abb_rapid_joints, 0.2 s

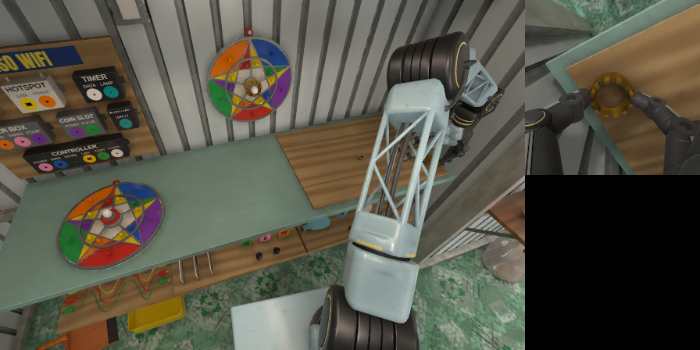R joints 27 51 -39 79 34 62 -141, 568 -606 38, 0 1 -100, 37 93 1, 50, tips 0 -39 175, 30 120 161, 0 35 178, -30 120 161. Torso joints 334. Base. Camera 17 188 724, 65 -13 -75, -19 -98 0
MoveAbsJ [27.2,51.3,-39.4,78.7,34.5,62.3,-140.8], vmax, fine, tool0;
g_MoveTo 50.0;
Set_thumb [0.0,-38.6,175.5];
Set_index [30.3,120.2,160.5];
Set_middle [0.0,34.7,177.5];
Set_ring [-30.3,120.3,160.5];
Set_torso [334.3];
Set_base [0.0,0.0,0.0];

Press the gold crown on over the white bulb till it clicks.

g_MoveTo 34.3;
Set_thumb [0.0,-14.9,168.3];
Set_index [30.3,112.1,166.5];
Set_middle [0.0,-0.7,164.3];
Set_ring [-30.3,112.4,166.5];
